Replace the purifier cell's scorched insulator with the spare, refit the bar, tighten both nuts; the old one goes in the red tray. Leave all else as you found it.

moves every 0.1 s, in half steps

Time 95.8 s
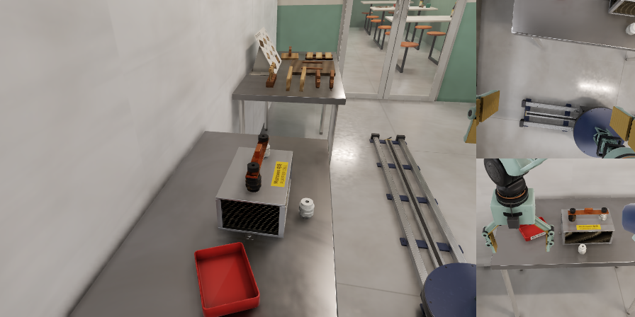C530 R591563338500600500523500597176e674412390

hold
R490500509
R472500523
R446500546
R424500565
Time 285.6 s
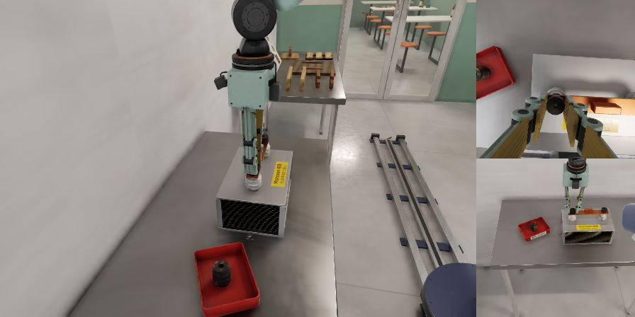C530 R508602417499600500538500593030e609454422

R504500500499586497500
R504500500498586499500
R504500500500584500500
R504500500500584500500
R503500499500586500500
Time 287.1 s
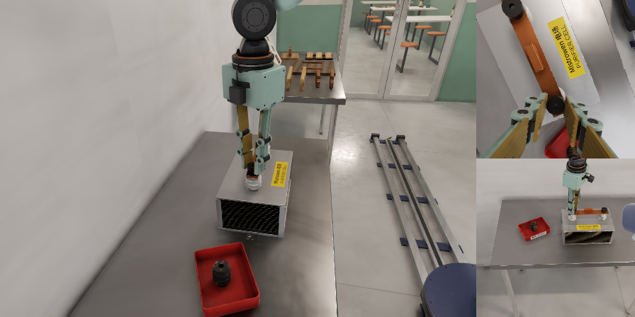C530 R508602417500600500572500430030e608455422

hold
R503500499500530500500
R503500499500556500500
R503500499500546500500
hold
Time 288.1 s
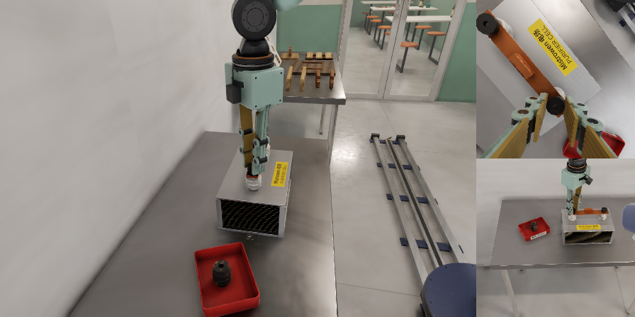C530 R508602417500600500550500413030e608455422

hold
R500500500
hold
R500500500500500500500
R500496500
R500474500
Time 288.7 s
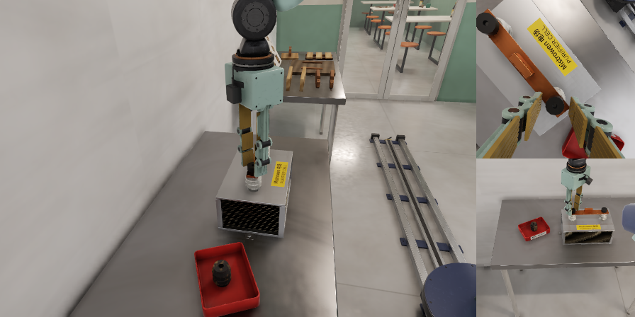C530 R509602416500600500550500413049e609454422

R501446503500500500540
R502410511500500500540
R504388523500500500540
R507374537500500500540
R511380543499500497540
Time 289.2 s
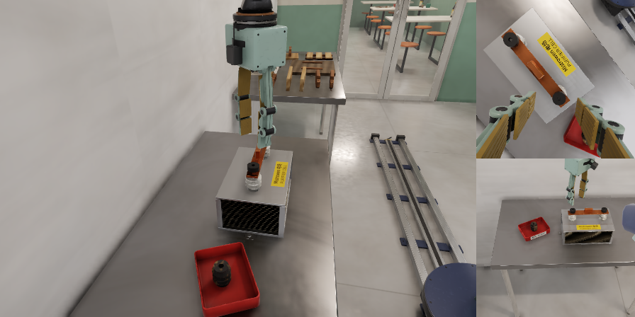C530 R509579421499600500550501414079e617445424

R508406540499500497531
R506436530
R503470514
R500490504
hold
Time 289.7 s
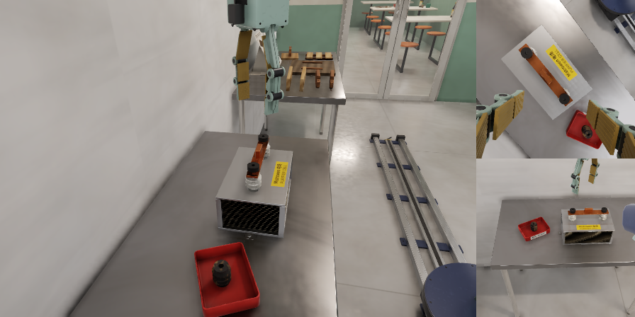C530 R511564427499600499550500414110e622439428

hold
hold
hold
hold
hold
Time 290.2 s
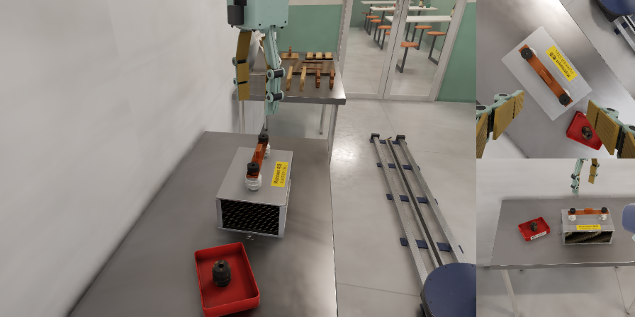C530 R511564427500600500550500414110e622440428

hold
hold
hold
hold
hold
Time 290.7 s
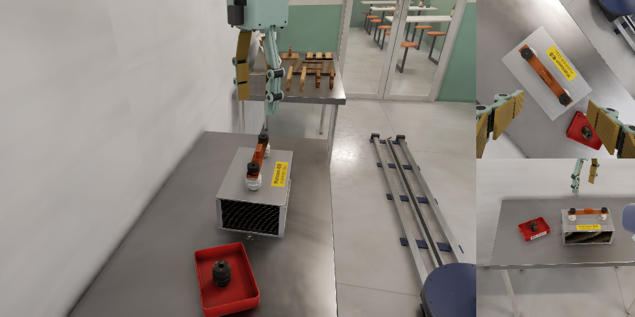C530 R511564427500600500550500414110e622440428

done
